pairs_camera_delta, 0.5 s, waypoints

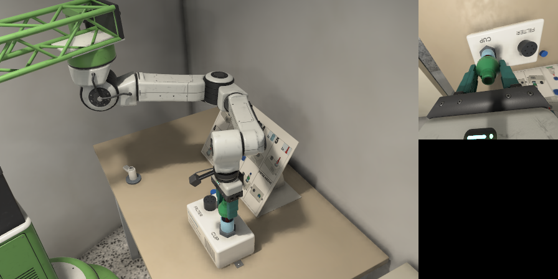R 51 195 1103, 4 80 59, -45 -52 73, 49. Base. Camera 1758, -5 -80 -59

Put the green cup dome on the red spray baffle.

position x=+0 y=+8 z=+7 rotation rx=+0.1 ry=+0.0 rz=+0.0 grip=-10 | base forward=+0 left=+0 turn_left=+0.0
